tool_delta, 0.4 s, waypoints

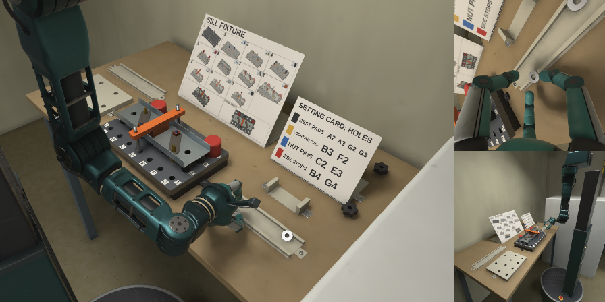R 22 727 626, 35 74 57, -44 67 -59, 41, tips 0 -29 153, 25 14 152, -24 14 152. Base. Camera 776, 1 66 76, 100 -1 0

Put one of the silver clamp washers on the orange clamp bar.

R499490507464494481501t500500500i500500500m500500500 B500500500
